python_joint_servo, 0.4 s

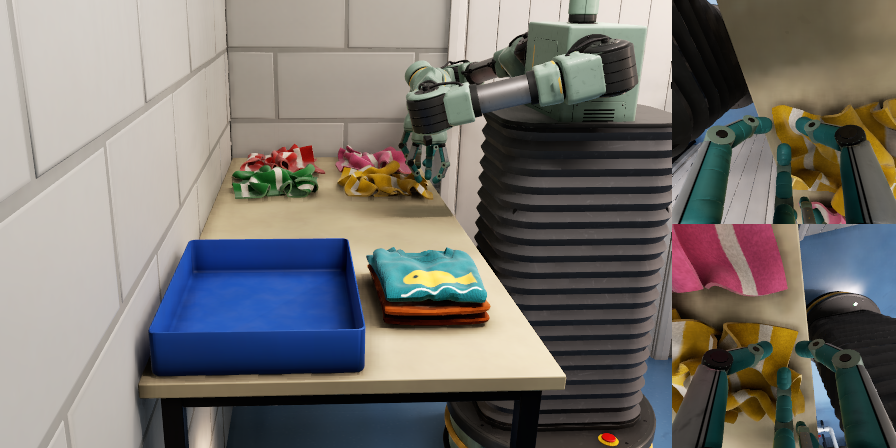R joints 48 65 -56 135 -147 122 62, 336 -303 58, 0 0 -100, -76 65 0, 31, tips 0 -24 146, 20 12 146, -20 12 146. L joints 74 -7 -89 100 -145 118 83, 338 -134 59, 0 0 -100, 96 29 0, 31, tips 0 24 147, 20 -12 146, -20 -12 147. Torso joints 329. Base. Camera 671 1608 506, -5 -95 -31, -100 5 1
right.servo_j([0.837, 1.129, -0.976, 2.353, -2.573, 2.122, 1.086])
right.gripper.move(0.031)
right.move_thumb(0.000, -0.024, 0.146)
right.move_index(0.020, 0.012, 0.146)
right.move_middle(-0.020, 0.012, 0.146)
left.servo_j([1.297, -0.123, -1.549, 1.752, -2.526, 2.061, 1.457])
left.gripper.move(0.031)
left.move_thumb(0.000, 0.024, 0.147)
left.move_index(0.020, -0.012, 0.146)
left.move_middle(-0.020, -0.012, 0.147)
torso.move(0.329)
base.move(0.000, 0.000, 0.000)

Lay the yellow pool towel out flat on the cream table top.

right.servo_j([0.771, 1.111, -1.004, 2.317, -2.617, 2.045, 1.074])
right.move_index(0.021, 0.012, 0.147)
right.move_middle(-0.020, 0.012, 0.147)
left.servo_j([1.274, -0.124, -1.618, 1.716, -2.514, 1.963, 1.484])
left.gripper.move(0.032)
left.move_index(0.021, -0.012, 0.146)
left.move_middle(-0.021, -0.012, 0.147)
